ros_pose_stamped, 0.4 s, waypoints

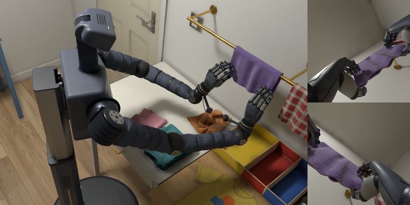R 749 -159 1208, 81 34 49, -45 -18 87, 52, tips 15 13 125, 21 80 125, 4 80 125, -12 81 122, -27 83 109. L 685 19 1196, 90 1 44, 41 36 -84, 51, tips 15 -14 124, 21 -80 126, 4 -80 125, -13 -80 121, -28 -82 109. Base. Camera -40 -978 2095, 25 68 -69, 96 -29 6
right_pose: {position: {x: 0.7494, y: -0.1586, z: 1.2080}, orientation: {x: 0.280, y: 0.423, z: 0.716, w: 0.480}}
right_gripper: {position: 0.0522}
right_thumb: {thumb_x: 0.0150, thumb_y: 0.0132, thumb_z: 0.1245}
right_index: {index_x: 0.0209, index_y: 0.0802, index_z: 0.1253}
right_middle: {middle_x: 0.0039, middle_y: 0.0805, middle_z: 0.1253}
right_ring: {ring_x: -0.0122, ring_y: 0.0812, ring_z: 0.1220}
right_little: {little_x: -0.0274, little_y: 0.0829, little_z: 0.1090}
left_pose: {position: {x: 0.6853, y: 0.0185, z: 1.1960}, orientation: {x: -0.302, y: 0.432, z: -0.477, w: 0.703}}
left_gripper: {position: 0.0513}
left_thumb: {thumb_x: 0.0149, thumb_y: -0.0138, thumb_z: 0.1243}
left_index: {index_x: 0.0207, index_y: -0.0800, index_z: 0.1255}
left_middle: {middle_x: 0.0041, middle_y: -0.0801, middle_z: 0.1253}
left_ring: {ring_x: -0.0127, ring_y: -0.0803, ring_z: 0.1215}
left_little: {little_x: -0.0278, little_y: -0.0824, little_z: 0.1094}
base: {forward: 0.0000, left: 0.0000, turn_left: 0.000}

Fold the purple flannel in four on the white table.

right_pose: {position: {x: 0.7495, y: -0.1587, z: 1.2078}, orientation: {x: 0.279, y: 0.423, z: 0.716, w: 0.480}}
right_gripper: {position: 0.0378}
right_thumb: {thumb_x: 0.0151, thumb_y: 0.0204, thumb_z: 0.1245}
right_index: {index_x: 0.0209, index_y: 0.0722, index_z: 0.1253}
right_middle: {middle_x: 0.0039, middle_y: 0.0724, middle_z: 0.1252}
right_ring: {ring_x: -0.0122, ring_y: 0.0721, ring_z: 0.1221}
right_little: {little_x: -0.0275, little_y: 0.0731, little_z: 0.1090}
left_pose: {position: {x: 0.6853, y: 0.0184, z: 1.1961}, orientation: {x: -0.302, y: 0.431, z: -0.478, w: 0.703}}
left_gripper: {position: 0.0366}
left_thumb: {thumb_x: 0.0150, thumb_y: -0.0214, thumb_z: 0.1243}
left_index: {index_x: 0.0206, index_y: -0.0714, index_z: 0.1256}
left_middle: {middle_x: 0.0041, middle_y: -0.0719, middle_z: 0.1252}
left_ring: {ring_x: -0.0127, ring_y: -0.0722, ring_z: 0.1215}
left_little: {little_x: -0.0279, little_y: -0.0760, little_z: 0.1094}
base: {forward: 0.0001, left: 0.0000, turn_left: 0.000}
